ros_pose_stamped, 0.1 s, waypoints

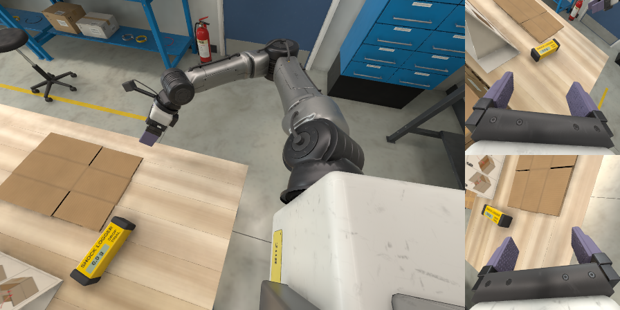R 485 -335 168, 58 45 -68, 34 -89 -30, 94. L 438 281 252, 39 -76 -53, -86 -50 8, 94. Base. Head -80 62. Camera 172 -63 610, 8 -46 -88, -98 -17 0
right_pose: {position: {x: 0.4850, y: -0.3351, z: 0.1684}, orientation: {x: -0.910, y: -0.111, z: -0.344, w: 0.205}}
right_gripper: {position: 0.0940}
left_pose: {position: {x: 0.4379, y: 0.2806, z: 0.2515}, orientation: {x: 0.766, y: -0.420, z: 0.403, w: 0.272}}
left_gripper: {position: 0.0940}
base: {forward: 0.0000, left: 0.0000, turn_left: 0.000}
head: {pan: -1.397, tilt: 1.082}

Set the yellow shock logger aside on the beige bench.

right_pose: {position: {x: 0.4843, y: -0.3363, z: 0.1686}, orientation: {x: -0.910, y: -0.111, z: -0.344, w: 0.205}}
left_pose: {position: {x: 0.4374, y: 0.2794, z: 0.2510}, orientation: {x: 0.767, y: -0.420, z: 0.403, w: 0.272}}
base: {forward: -0.0052, left: -0.0535, turn_left: 0.073}
head: {pan: -1.382, tilt: 1.081}
